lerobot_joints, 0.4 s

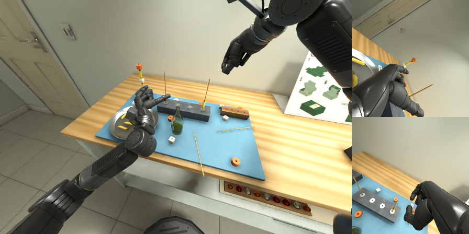R joints 116 51 -68 102 77 -98 73, 535 -232 240, 8 25 -96, 94 -35 -1, 6, tips 18 32 107, 18 62 108, 6 44 74, -10 40 66, -21 39 60. L joints 52 19 -56 116 146 67 -21, 584 4 145, 73 -67 16, -68 -73 1, 72, tips 15 12 123, 15 -105 123, 6 -43 74, -10 -40 66, -21 -39 60. Torso joints 182. Base. Head -8 35. Camera 163 -13 407, 71 -11 -70, -14 -99 2
{"right_j1.pos": 116.1, "right_j2.pos": 50.9, "right_j3.pos": -68.0, "right_j4.pos": 102.2, "right_j5.pos": 76.6, "right_j6.pos": -97.6, "right_j7.pos": 73.3, "right_grip.pos": 6, "right_thumb_x.pos": 17.8, "right_thumb_y.pos": 32.1, "right_thumb_z.pos": 106.6, "right_index_x.pos": 18.2, "right_index_y.pos": 62.3, "right_index_z.pos": 108.2, "right_middle_x.pos": 5.9, "right_middle_y.pos": 43.7, "right_middle_z.pos": 74.0, "right_ring_x.pos": -9.7, "right_ring_y.pos": 40.2, "right_ring_z.pos": 66.2, "right_little_x.pos": -20.9, "right_little_y.pos": 38.9, "right_little_z.pos": 59.8, "left_j1.pos": 52.1, "left_j2.pos": 18.9, "left_j3.pos": -55.9, "left_j4.pos": 116.0, "left_j5.pos": 145.9, "left_j6.pos": 67.4, "left_j7.pos": -21.0, "left_grip.pos": 75, "left_thumb_x.pos": 15.1, "left_thumb_y.pos": 12.1, "left_thumb_z.pos": 123.0, "left_index_x.pos": 15.4, "left_index_y.pos": -105.5, "left_index_z.pos": 123.4, "left_middle_x.pos": 6.5, "left_middle_y.pos": -43.3, "left_middle_z.pos": 74.5, "left_ring_x.pos": -10.1, "left_ring_y.pos": -40.2, "left_ring_z.pos": 65.9, "left_little_x.pos": -21.2, "left_little_y.pos": -39.3, "left_little_z.pos": 59.6, "t1.pos": 182.4, "forward.pos": 0.0, "left.pos": 0.0, "turn_left.pos": 0.0, "pan.pos": -7.9, "tilt.pos": 35.0}

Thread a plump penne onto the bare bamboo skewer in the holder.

{"right_j1.pos": 116.1, "right_j2.pos": 50.9, "right_j3.pos": -68.0, "right_j4.pos": 102.2, "right_j5.pos": 76.6, "right_j6.pos": -97.6, "right_j7.pos": 73.3, "right_grip.pos": 6, "right_thumb_x.pos": 17.8, "right_thumb_y.pos": 32.2, "right_thumb_z.pos": 106.6, "right_index_x.pos": 18.2, "right_index_y.pos": 62.1, "right_index_z.pos": 108.1, "right_middle_x.pos": 5.9, "right_middle_y.pos": 43.8, "right_middle_z.pos": 74.2, "right_ring_x.pos": -9.8, "right_ring_y.pos": 40.3, "right_ring_z.pos": 66.4, "right_little_x.pos": -20.7, "right_little_y.pos": 38.9, "right_little_z.pos": 59.8, "left_j1.pos": 53.3, "left_j2.pos": 23.7, "left_j3.pos": -56.3, "left_j4.pos": 116.9, "left_j5.pos": 142.9, "left_j6.pos": 55.7, "left_j7.pos": -18.0, "left_grip.pos": 49, "left_thumb_x.pos": 15.2, "left_thumb_y.pos": -4.9, "left_thumb_z.pos": 124.4, "left_index_x.pos": 15.4, "left_index_y.pos": -85.3, "left_index_z.pos": 125.6, "left_middle_x.pos": 5.7, "left_middle_y.pos": -44.0, "left_middle_z.pos": 74.1, "left_ring_x.pos": -10.1, "left_ring_y.pos": -40.0, "left_ring_z.pos": 64.9, "left_little_x.pos": -20.8, "left_little_y.pos": -39.3, "left_little_z.pos": 59.8, "t1.pos": 182.4, "forward.pos": 0.0, "left.pos": 0.0, "turn_left.pos": 0.0, "pan.pos": -7.9, "tilt.pos": 35.0}
